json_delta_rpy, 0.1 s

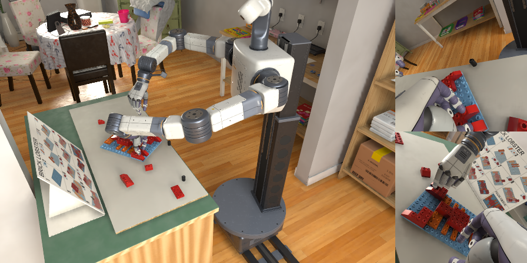R 563 -118 126, 0 0 -100, 64 77 0, 13, tips 15 27 124, 15 67 126, 6 44 74, -10 41 66, -22 39 60. L 593 92 56, 0 0 -100, 62 79 0, 8, tips 15 -31 125, 15 -64 125, 7 -43 72, -10 -40 64, -22 -39 59. Base. Camera 582 1146 888, -18 -79 -58, -97 23 -1

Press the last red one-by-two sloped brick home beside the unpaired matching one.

{"right": {"grip": 0.13}, "left": {"position": {"x": -0.3, "y": -0.3, "z": 0.7}}}
